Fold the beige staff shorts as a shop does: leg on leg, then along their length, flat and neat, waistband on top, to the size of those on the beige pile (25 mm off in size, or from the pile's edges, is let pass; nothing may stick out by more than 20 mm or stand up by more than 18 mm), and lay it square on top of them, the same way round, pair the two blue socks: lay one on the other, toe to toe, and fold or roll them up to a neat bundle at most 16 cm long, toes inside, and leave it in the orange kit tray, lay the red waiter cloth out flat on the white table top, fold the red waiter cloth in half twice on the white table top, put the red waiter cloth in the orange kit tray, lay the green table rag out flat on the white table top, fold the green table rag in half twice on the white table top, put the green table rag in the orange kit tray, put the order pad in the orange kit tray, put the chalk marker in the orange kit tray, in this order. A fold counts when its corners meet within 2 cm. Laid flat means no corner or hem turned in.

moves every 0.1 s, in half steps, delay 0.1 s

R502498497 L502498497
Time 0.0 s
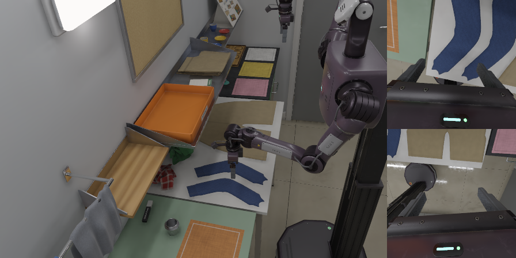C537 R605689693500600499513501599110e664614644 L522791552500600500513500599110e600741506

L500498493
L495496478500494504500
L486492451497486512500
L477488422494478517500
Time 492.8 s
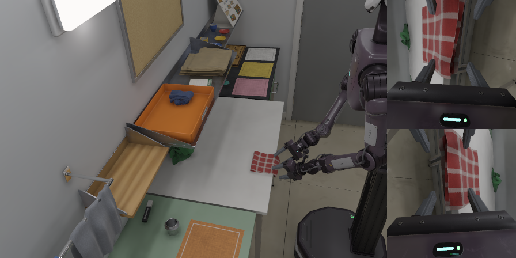C537 R589836610417553483445418517066e691744650 L582836586429557542556581484066e659746508

R497512501495500485500 L499512497493498484500
R500508500498500492500 L501508498
R501502498
R497502501 L498502499
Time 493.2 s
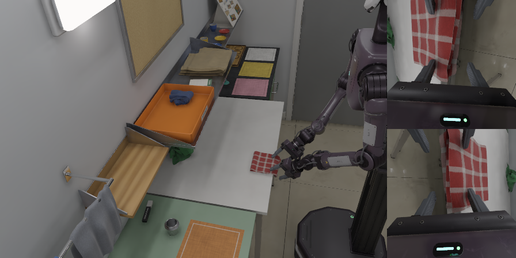C537 R588838610424562481435426520067e688743652 L582838587436567537565573480067e657746508

R492502502 L494502501
R491502504 L492502502
R491502504 L492502502
R494502501 L494502501
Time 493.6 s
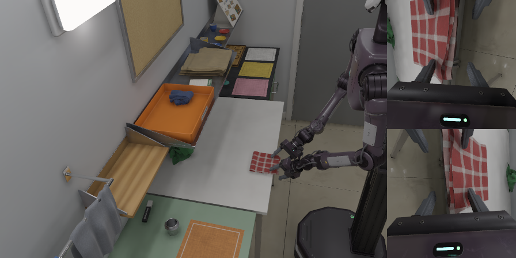C537 R587838610424562481435427520067e687743652 L581838587436567537565574480067e657746509

L498500499
R503494499501500503500 L501492498501500503500
R504484500502500508495 L501484498502500508495
R507482497506498520500 L503482499507500519500
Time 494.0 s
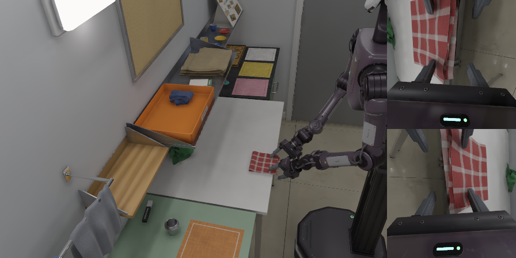C537 R586837611423562481436426520066e687743652 L580838587435566537564574481066e656747509

R512484496510500530489 L507484497510500530489
R513484494511500535500 L511484497511500535500
R512486496511500535483 L508486498511500535484
R508490498509500534500 L506490499509500534500
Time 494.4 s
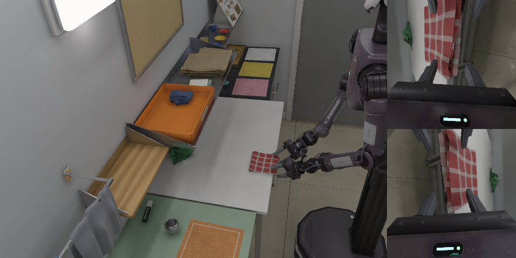C537 R588834610413546484451414514055e690744649 L581834587424550541548586486055e659747511

R504494498509500531497 L503492499509500531497
R500498500508502529500 L501496498508500529500
R500500500508502526500 L498498499508500526500
R501500498505500515500 L502498501505500515500
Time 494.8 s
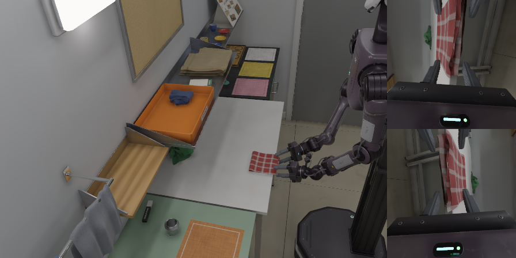C537 R589833610404525487473404508046e686747637 L581833587414527544526596492046e658747522

hold
hold
hold
hold
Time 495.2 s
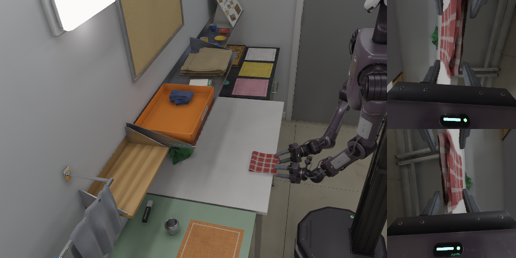C537 R588833610403519487480402506046e683747631 L581833587413520545520598494046e657747528

R496498502501500503497 L496500500501500503497
R491498504501500506500 L490498501
R489500503 L489498503501500503500
R492500502500500500493 L493498500501500503491
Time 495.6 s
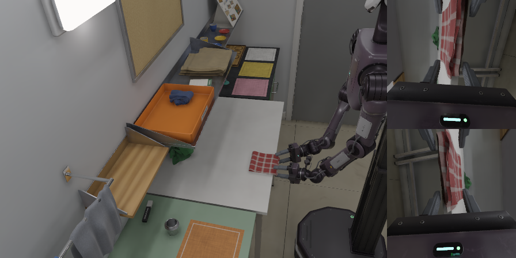C537 R587833610402517487482402506043e682747630 L580833587413519545519598494045e655747529

L497498501
hold
hold
R496494500502500501492 L500500500500500500492
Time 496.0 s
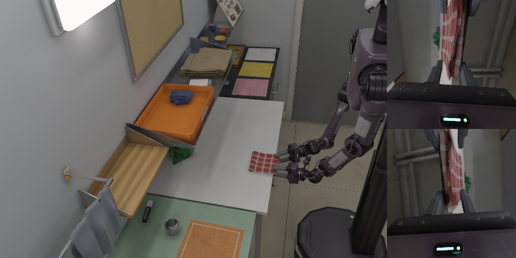C537 R587833611402518487481402506037e681747629 L579833587412518545518598495036e654746531

hold
R494492501501500503492 L500498500500500500493
R496494500
R494492501501500503493 L501496498500500500493
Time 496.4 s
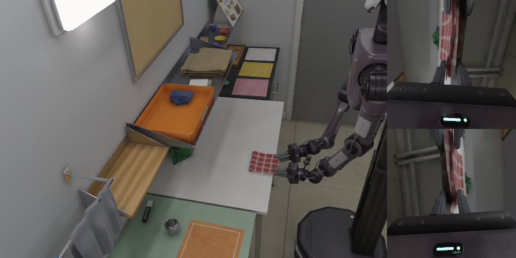C537 R587833611403519487480402505022e681747630 L579833587413519545518598494022e654746531

R496494500
R496492500 L501498498
hold
hold
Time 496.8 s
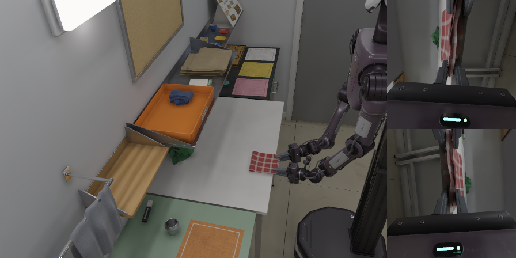C537 R588833611403518487481402505016e681747630 L579833587413519545518598494015e655747530

hold
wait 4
R501494498 L504500498
R504494498501500503492 L507498497500500500493
R504496498501500503492 L507498497500500500493
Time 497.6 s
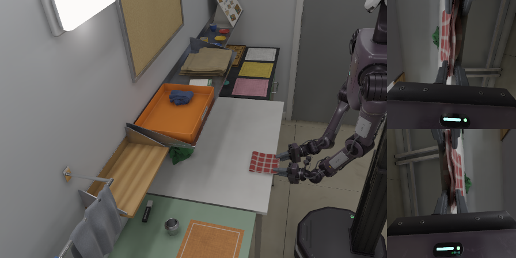C537 R588833610402518487481402505016e682747630 L580833587413519545518598494015e655747530

R504498498500500500492 L504498498502500501493
hold
R504500500500500500493 L502498501500500500500
R504500500500500500494 L501500498498500499495
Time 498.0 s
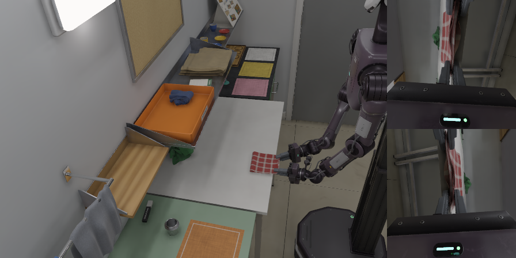C537 R588833610402518487482402505010e682747630 L580833587412518545518598495006e655747530

R503500499500500500495
R503500499500500500495
hold
L500502496500498500500
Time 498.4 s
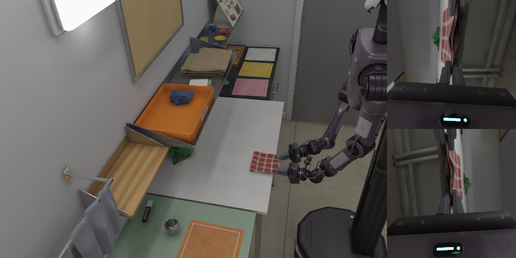C537 R588832610402517487482402505005e682747630 L580832587413518545518598495005e655747530

hold
R502500501500502500490
hold
hold
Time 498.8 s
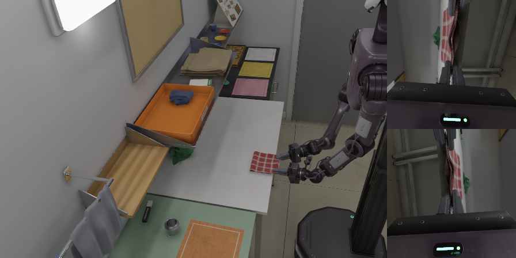C537 R588832610402516487483402505005e682747629 L580832587412518545518598495005e655746530

hold
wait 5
R501494503500500496500 L498494496498500496500
R499484502498500492500 L497482498497500493500
R498466503496500488500 L495466497496500488500e510504419
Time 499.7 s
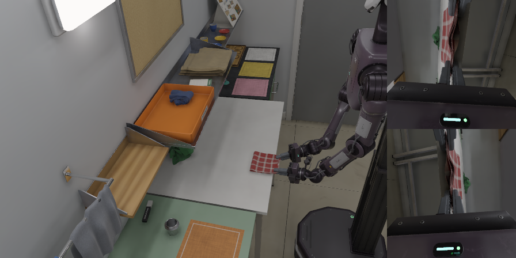C537 R588832610402518487482402505005e683747631 L580832587413519545519598495004e656747528

R493450503494500482500 L492452497493498484500e503500403
R484442507495500478500 L486444500492498479500
R476438509492500474500 L474438505492500474500
R467436512492500474500 L463436507492500474500
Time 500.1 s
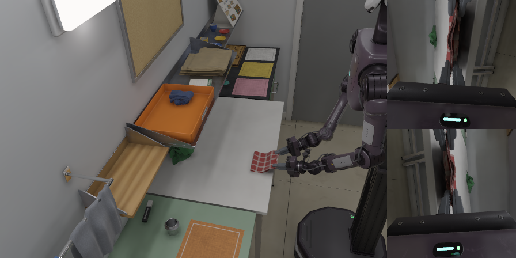C537 R585823611405529487469405509005e691744648 L578823588416532543531595491004e657747509

R461438514492500474500 L457440509491500476500
R457440513491500476500 L454442509493500477500
R454442514493498477500 L453442511493500477500
R454442514494498480500 L454444509492500479500
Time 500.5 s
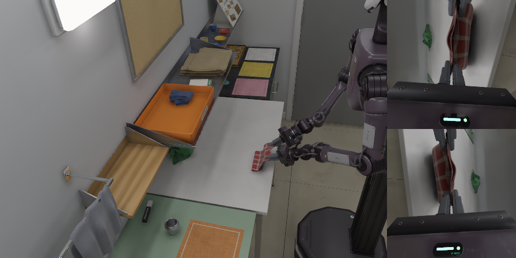C537 R577810613413546484452414515005e691739662 L569810590423549542548587486004e652745499

R457442513495500481500e467480534 L454444509493500481500
R460440511496500483500 L458440507495500485500
R464436508497500486500 L462438505497498486500
R472440506496500491500 L468442502497498489500
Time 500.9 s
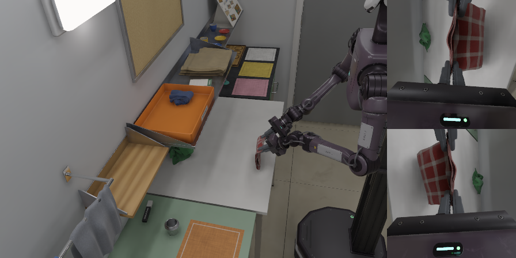C537 R567798616420557482440422518005e684735669 L559798593431561539559578482004e646744499

R477448507499500494500 L474448500497500493500
R483462504500500496500 L482462498
R492474502 L489476498
R497486501 L495488497
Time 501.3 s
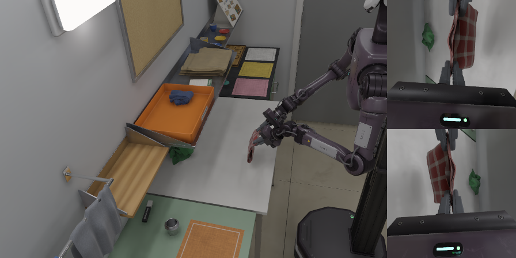C537 R561787617423561481436425519005e681733671 L554787594435565538563575480004e642744500

hold
hold
hold
hold
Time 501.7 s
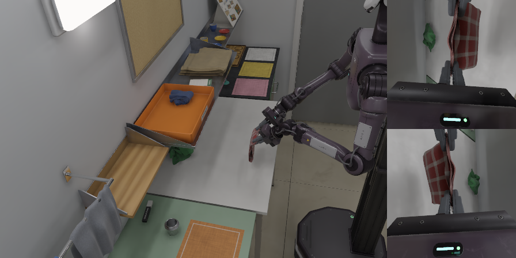C537 R561786618423561481436425519005e680733672 L553786595435565538563575480004e642744500

hold
hold
L500498496
hold
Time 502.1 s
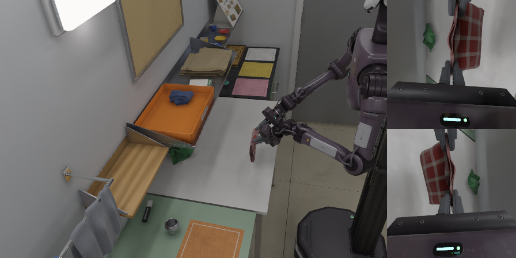C537 R561786618423561481436425519005e680733672 L553786595435565538563575480004e642744500

hold
R503498499
hold
hold
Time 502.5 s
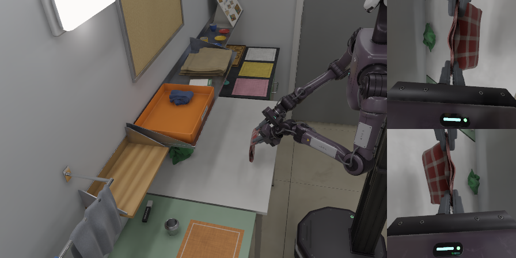C537 R561786618423561481436425519005e680733672 L553786595435565538563575480004e642744500

hold
hold
hold
hold
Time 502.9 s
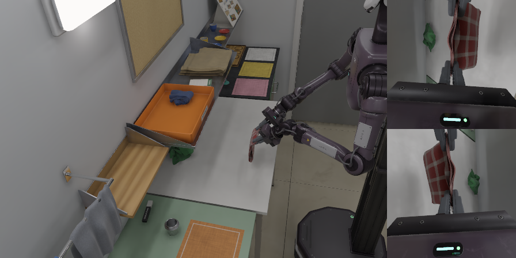C537 R561786618423561481436425519005e680733672 L553786595435565538563575480004e642744500

hold
hold
hold
hold
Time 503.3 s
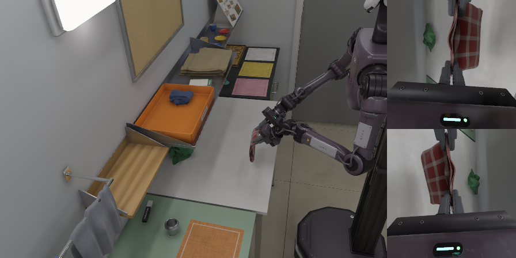C537 R561786618423561481436425519005e680733672 L553786595435565538563575480004e642744500

hold
hold
hold
hold
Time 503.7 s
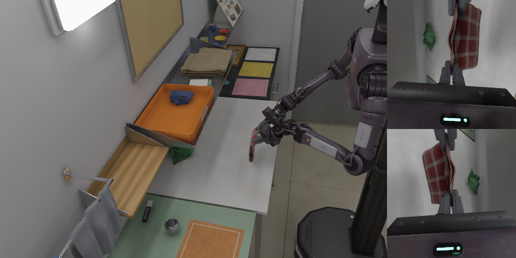C537 R561786618423561481436425519005e680733672 L553786595435565538563575480004e642744500

hold
hold
hold
hold
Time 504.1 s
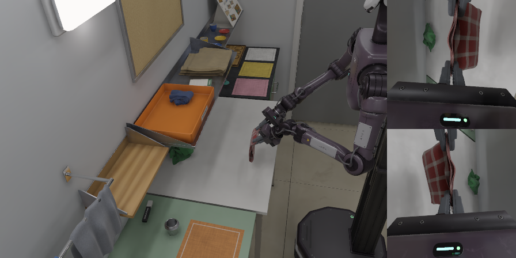C537 R561786618423561481436425519005e680733672 L553786595435565538563575480004e642744500

hold
Le469490485
Le442478469
Le434472466
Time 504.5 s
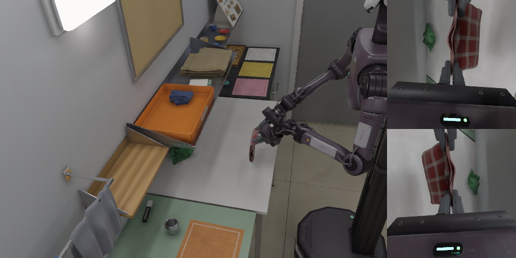C537 R561786618423561481436425519005e680733672 L553786595434565538563575481004e639743499

Le435470472
Le435466476
Le437464480
Le441462485
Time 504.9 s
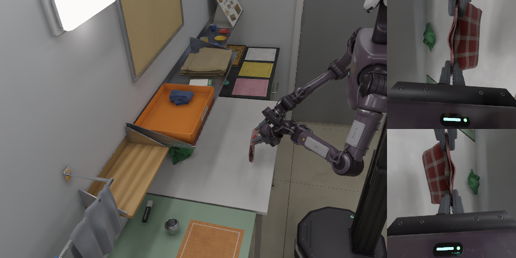C537 R560786618423561481436425519005e680733672 L553786594434565538563575481004e625736492

Le443462490
Le443460493
Le446460497
Le453462499
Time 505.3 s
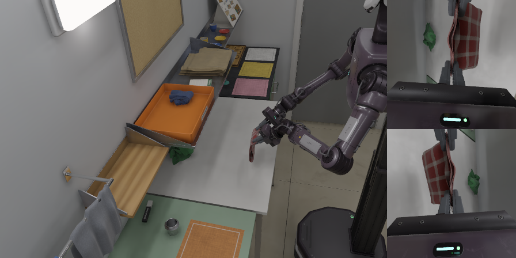C537 R561786618423561481436425519005e680733672 L553786594434565538563575481004e613728489

R501492498 L499494497
R500484496 L498486496e488488497
R497472493499500502500 L495472492
R494460491501500503500 L492460490501500503500
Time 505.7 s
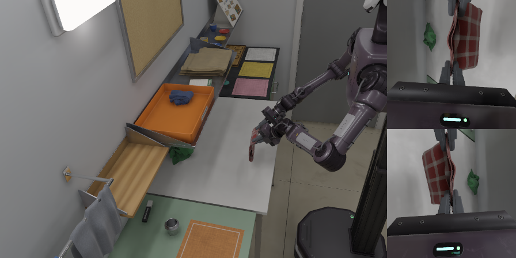C537 R560784617423561481436425519005e680733672 L552784594434565538563575481004e606723488

R489446488501500503500 L490446486
R483432485501500506500 L484434483502498504500
R481424481501500506500 L481426481501500506500
R482420480501500506500 L480422478501500506500
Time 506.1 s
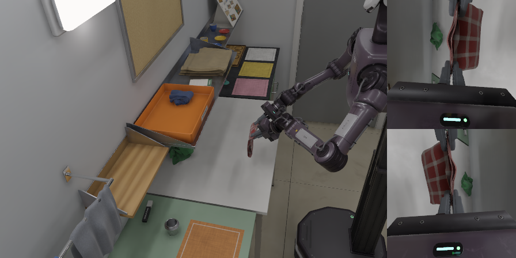C537 R557773615421559481439423518005e678732672 L550773592433563539562577482004e606719484

R481418477501500506500 L480420478501500506500
R481420477501500506500 L481420477501500506500
R481420474501500506500 L479420473501500506500
R479420473501500506500 L478422470501500506500
